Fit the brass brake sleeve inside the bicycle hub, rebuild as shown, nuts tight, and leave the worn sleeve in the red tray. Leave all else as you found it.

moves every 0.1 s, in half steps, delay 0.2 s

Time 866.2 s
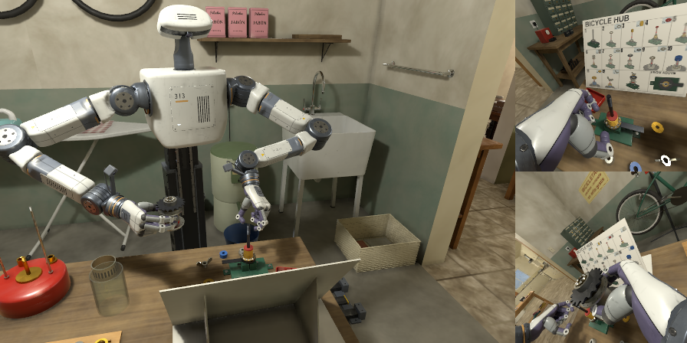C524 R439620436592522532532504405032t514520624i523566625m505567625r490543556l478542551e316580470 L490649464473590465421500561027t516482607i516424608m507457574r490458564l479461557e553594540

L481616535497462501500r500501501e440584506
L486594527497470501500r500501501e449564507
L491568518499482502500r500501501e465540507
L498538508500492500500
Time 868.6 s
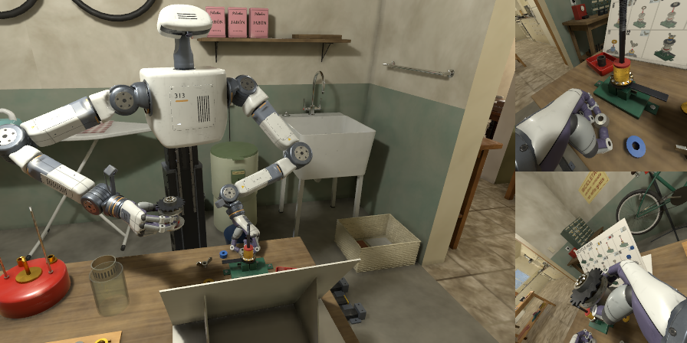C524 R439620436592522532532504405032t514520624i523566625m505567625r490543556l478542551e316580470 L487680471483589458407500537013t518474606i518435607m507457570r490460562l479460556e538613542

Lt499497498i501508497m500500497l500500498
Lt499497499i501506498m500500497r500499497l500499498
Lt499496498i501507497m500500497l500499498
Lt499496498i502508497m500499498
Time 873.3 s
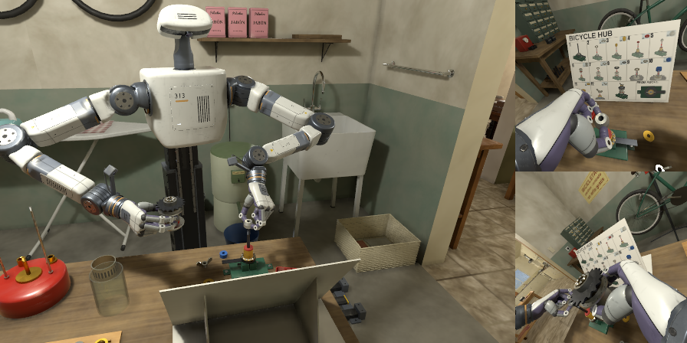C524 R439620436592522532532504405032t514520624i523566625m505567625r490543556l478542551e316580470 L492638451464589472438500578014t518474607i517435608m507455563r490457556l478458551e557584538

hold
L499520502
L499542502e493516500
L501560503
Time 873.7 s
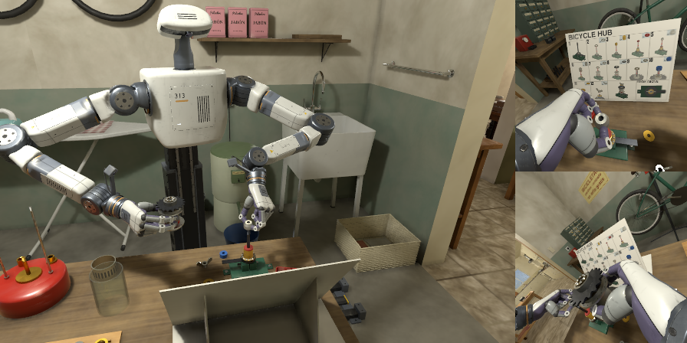C524 R439620436592522532532504405032t514520624i523566625m505567625r490543556l478542551e316580470 L492639451464589472438500578014t518474607i517435608m507455563r490457556l478458551e556585538

L502560501
L502558501
L499552502
L499542502
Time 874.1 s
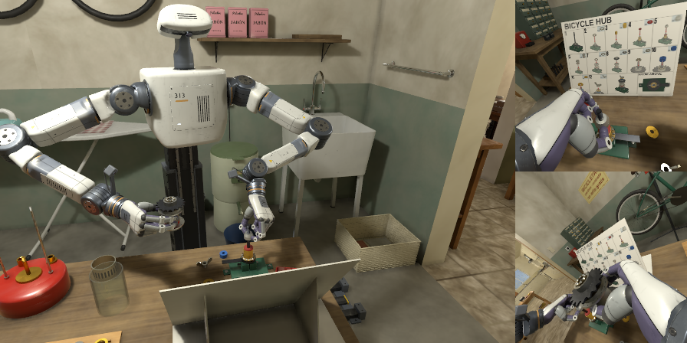C524 R439620436592522532532504405032t514520624i523566625m505567625r490543556l478542551e316580470 L492650451464589472438500578014t518474607i517435608m507455563r490457556l478458551e554590539

L499528502e495510497
L500514500
hold
hold
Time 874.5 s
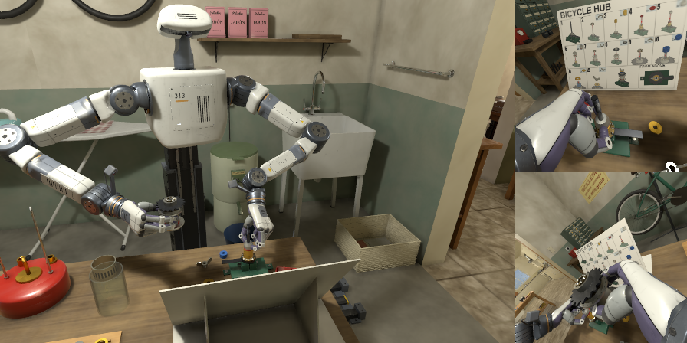C524 R439620436592522532532504405032t514520624i523566625m505567625r490543556l478542551e316580470 L492657451464589472438500578014t518474607i517435608m507455563r490457556l478458551e553593539

hold
R520498505 Lt499497499i501506498
R542500512498500499500 L499496502t500501500i500501500
R564500518e542650570 L499494502t500502500i500498500
R569502518497500501500 L502492501t500505501i500496500
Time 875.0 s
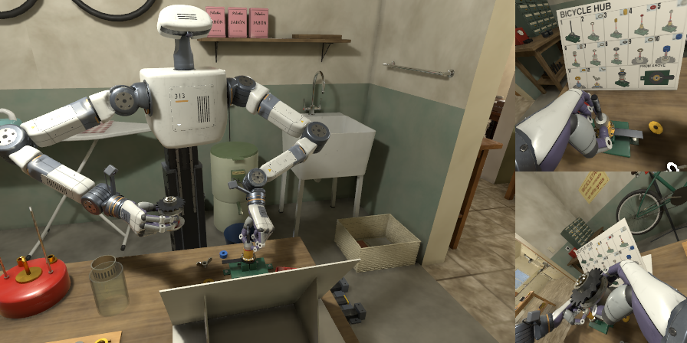C524 R441620437592522532532504405032t513520624i523566625m505567625r490543556l478542551e317587472 L492657451464589472438500578014t517474607i517435609m507455563r490457556l478458551e553593539

R576502518497502501500 L508474507t499509500i499488499m500501503r500501502l500501501
R582502519 L518452516t498506500i499494499m500501507r500500504l501503503
R590500522497502501500 L530440520502504497500t499503499i499494499m500502507r500502506l500501504
R591500523497500501500 L539442524503508490500m500501507r500501503l500501503
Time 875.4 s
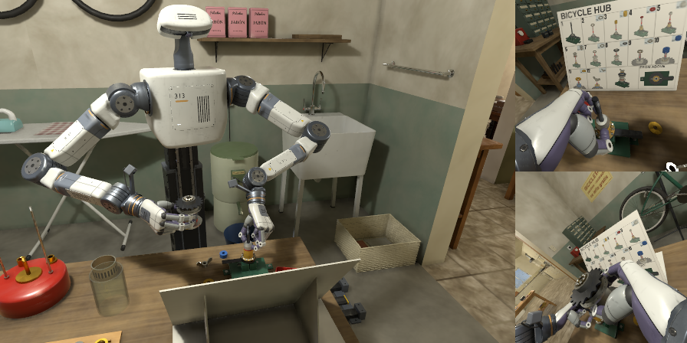C524 R455620440592522532532502405032t513520624i523566625m505567625r490543556l478542551e332616486 L493654451464589472438500578025t517481608i517427608m507456564r490457557l478459551e555590540

R590502524497500501500 L546448525508514484500m500500505r500503504l500501506e534438525
R592502525497500498500 L551452528511520478500r500502503e532430524
R590502524 L556454527512524477500r500501503
R590500524498500499500 L557456530513526475500m500500501r500500502
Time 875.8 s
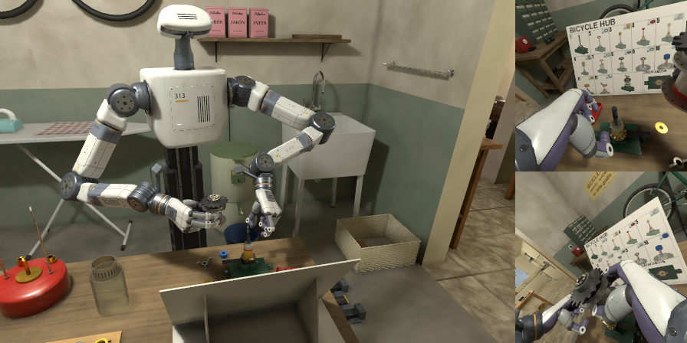C524 R473621445592523531532501405032t513520624i523566625m505567625r490543556l478542551e352630492 L501643456469592477443502582027t516482607i516424608m507457573r490460563l478461557e561579545

R578510522497500501500 L557456530513526475500
R562522517 L555456529513526475500r500499501
R536538510 L556456527513524475500
R514544504 L553456528513524475500
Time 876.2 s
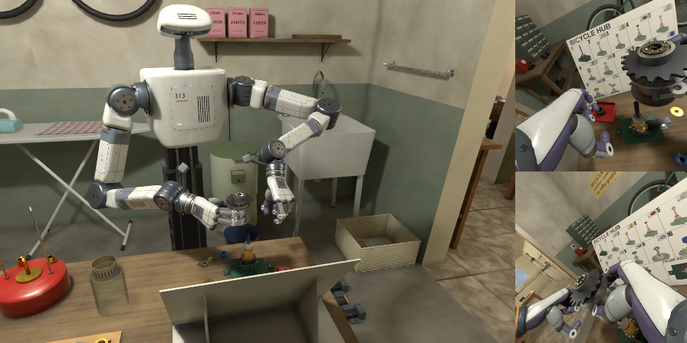C524 R489623449592523531532499405032t513520624i523566625m505567625r490543556l478542551e368636496 L512635462482598489458503591027t516482607i516424608m507457574r490460565l478461559e565568552

R501552503 L549460527511522478500e508454533
R497552501 L540466522509518482500e507460527
R497546501 L527478514507512488500
R498538499
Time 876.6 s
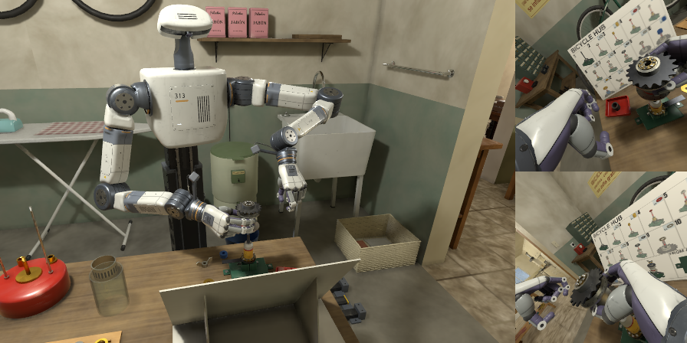C524 R493632450592523531532498405032t513520624i523566625m505567625r490543556l478542551e368636496 L523627468496600498473501596027t516482607i516424608m507457574r490459566l478461559e567559559

R498522499
L500500500
hold
hold
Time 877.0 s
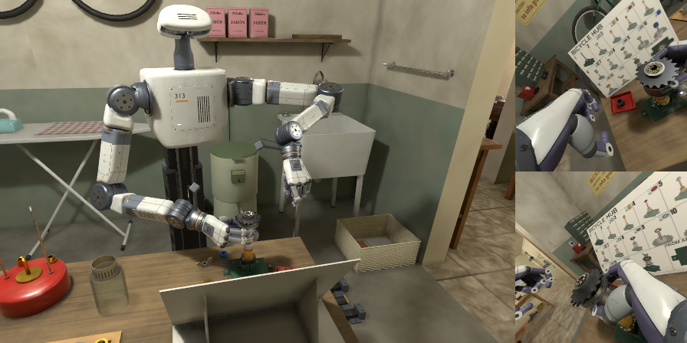C524 R493639450592523531532499405032t513520624i523566625m505567625r490543556l478542551e367636495 L525625469500600500476500597027t516482607i516424608m507457574r490459566l478461559e567558559

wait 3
R500498500
R500500500
hold
R500502500
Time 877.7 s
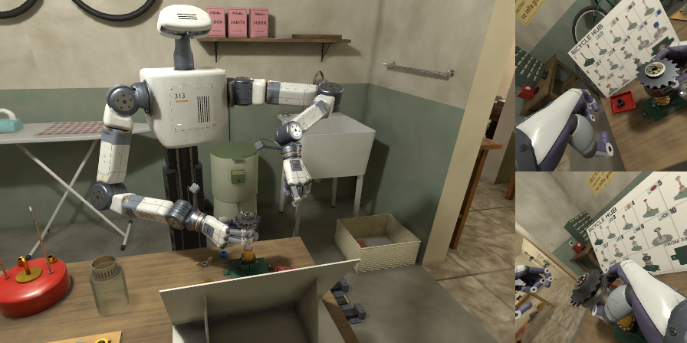C524 R493639450592523531532498405032t513520624i523566625m505567625r490543556l478542551e367636495 L526625469500600500476500597027t516482607i516424608m507457574r490459566l478461559e567558559

R500504500
R499506502
R499508502
R499508502
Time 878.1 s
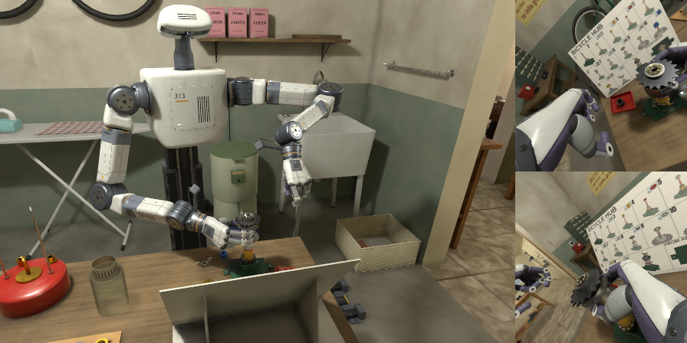C524 R493640449592523531532499405032t513520624i523566625m505567625r490543556l478542551e367635494 L526625469500600500476500597027t516482607i516424608m507457574r490459566l478461559e567558559

R500512500
R498510499
R498510499
R498508499
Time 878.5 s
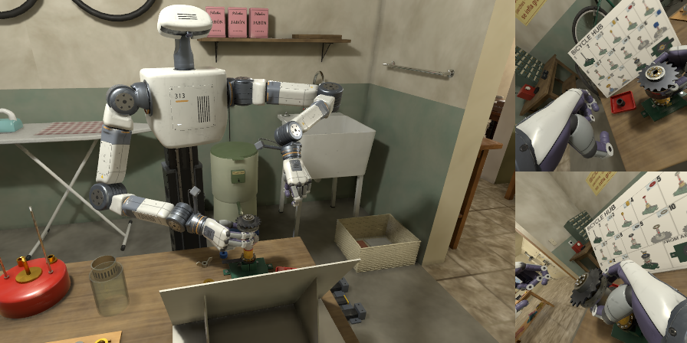C524 R493642450592523531532498405032t513520624i523566625m505567625r490543556l478542551e366635494 L526625469500600500476500597027t516482607i516424608m507457574r490459566l478461559e567558559

R500510500
R500510500
R498512499
R498510499
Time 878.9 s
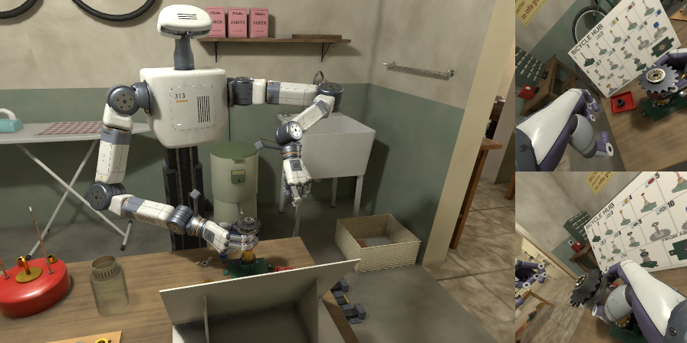C524 R493645450592523531532498405032t513520624i523566625m505567625r490543556l478542551e366635493 L526625469500600500476500597027t516482607i516424608m507457574r490459566l478461559e567558559

R498510499
R498510499
R498512499
R498512499
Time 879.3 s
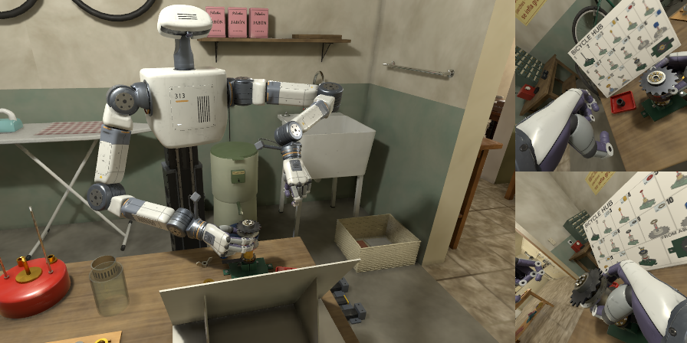C524 R493647450592523531532498405032t514519624i523566625m505567625r490543556l478542551e366635492 L526625469500600500476500597027t516482607i516424608m507457574r490459566l478461559e567558559

R498510499
R498510499
R498510499
R497512501
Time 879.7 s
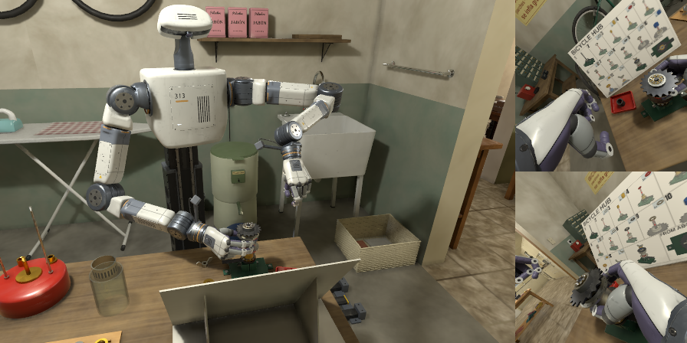C524 R493650450592523531532498405032t514519624i523566625m505567625r490543556l478542551e365634491 L526625469500600500476500597027t516482607i516424608m507457574r490459566l478461559e567558559

R500498500
hold
hold
R497496501
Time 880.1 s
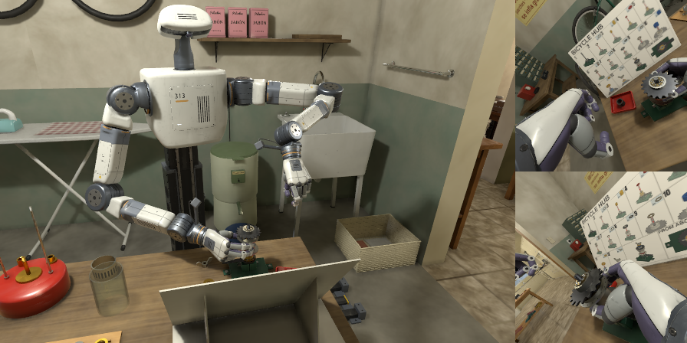C524 R493651450592523531532499405032t514519624i523566625m505567625r490543556l478542551e366634491 L526625469500600500476500597027t516482607i516424608m507457574r490459566l478461559e567558559

hold
hold
R498490499
R497486501
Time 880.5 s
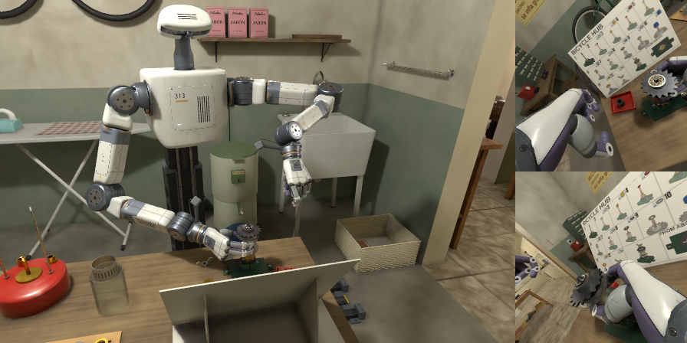C524 R493650450592523531532498405032t514519624i523566625m505567625r490543556l478542551e366634491 L526625469500600500476500597027t516482607i516424608m507457574r490459566l478461559e567558559

hold
R497494501
hold
hold
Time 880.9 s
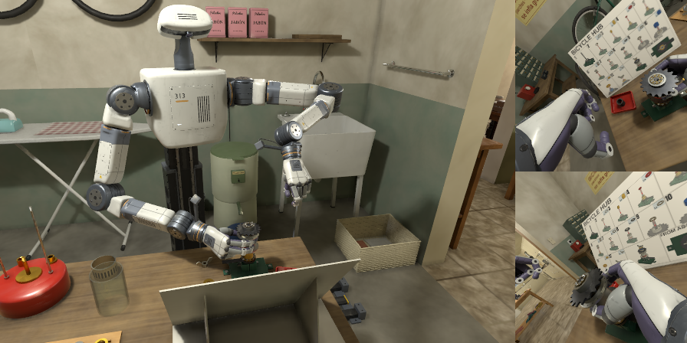C524 R493649450592523531532498405032t514519624i523566625m505567625r490543556l478542551e366634492 L526625469500600500476500597027t516482607i516424608m507457574r490459566l478461559e567558559

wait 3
R498498499
hold
R499500497
R499502497
R498504499
R498508499
R498510499
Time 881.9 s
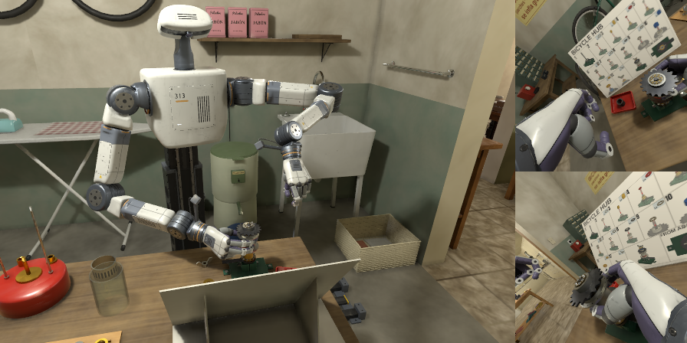C524 R493649450592523531532498405032t514519624i523566625m505567625r490543556l478542551e366634491 L526625469500600500476500597027t516482607i516424608m507457574r490459566l478461559e567558559

R498510499
R498510499
R498512499
R498512499
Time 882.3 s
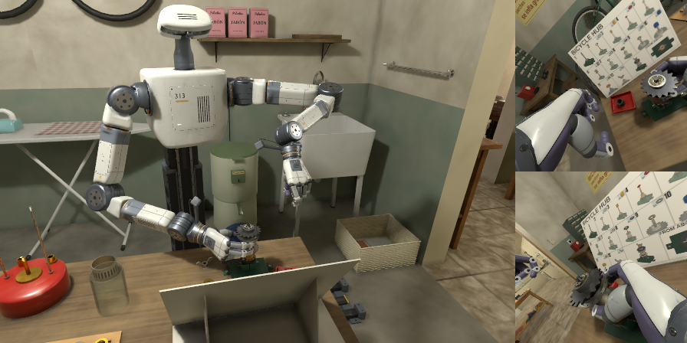C524 R493651450592523531532499405032t514519624i523566625m505567625r490543556l478542551e365634490 L526625469500600500476500597027t516482607i516424608m507457574r490459566l478461559e567558559

R498510499t503536489i498484495m501481491
R498510499
R498510499
R498512499
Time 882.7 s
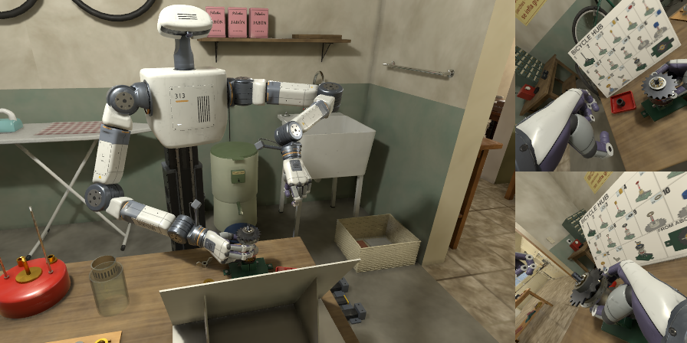C524 R493653450592523531532498405032t514519624i522566625m506567625r490543556l478542551e365634489 L526625469500600500476500597027t516482607i516424608m507457574r490459566l478461559e567558559

R498512499t503536488m499482492
R498510499
R498510499
R500498500
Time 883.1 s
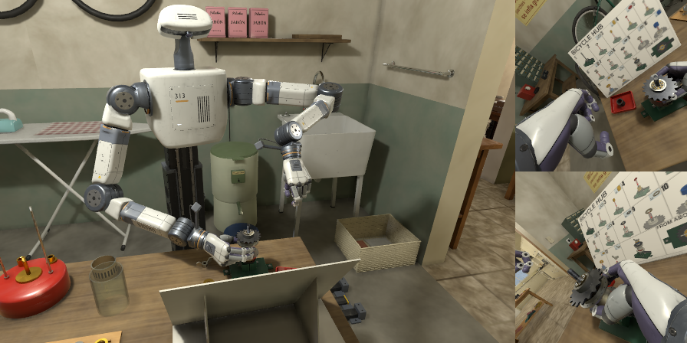C524 R493656450592523531532499405032t513519624i522565625m508567625r490543556l478542551e365633488 L526625469500600500476500597027t516482607i516424608m507457574r490459566l478461559e567558559

R498496499
hold
Rt505536489
hold
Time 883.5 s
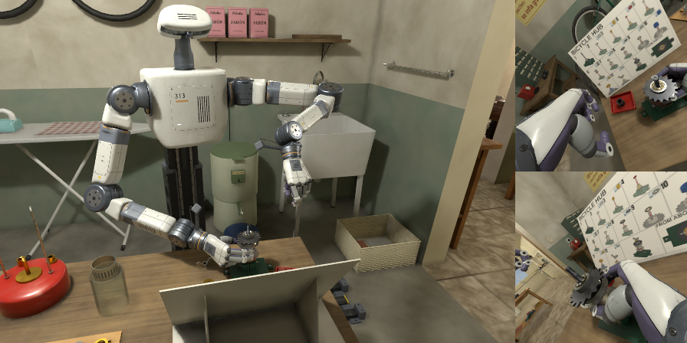C524 R493656450592523531532499405032t513519624i522565625m508567625r490543556l478542551e366633488 L526625469500600500476500597027t516482607i516424608m507457574r490459566l478461559e567558559

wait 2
Lt500500501i500499502
Rt506536488i499485495 Lt501505509i499492511
Lt502515516i498481517
Lt501525515i499475513
Lt498525507i500481504
Li501490499
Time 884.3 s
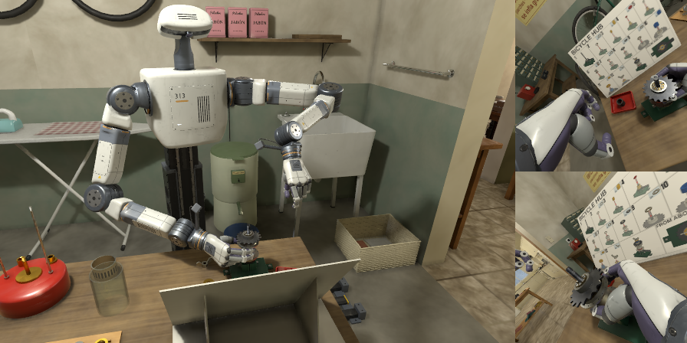C524 R493656450592523531532499405032t513519624i523565625m508567625r490543556l478542551e365633488 L526625469500600500476500597044t518492620i514409623m507457574r490459566l478461559e567558559

hold
hold
Lt499500500i500499500
R498498499t508545482i498480493m497477489
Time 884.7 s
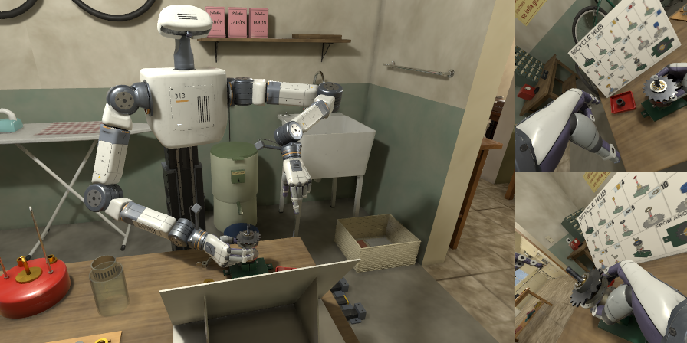C524 R493656450592523531532499405032t513519624i523566625m508567625r490543556l478542551e365633488 L526625469500600500476500597072t515512623i515395624m507457574r490459566l478461559e567558559

R498502499t506537488i498484495m498482492 L496500500t500495502i500505502
R497502498t502513498i499495499m499494498 L474500501500496500500t500489501i500513501
R495500497t499499500i500501500m501501500 L446500500500490500500t500489501i500516501
Rt499497500i500503500m501503500 L415500498500484500500t500488500i500512500
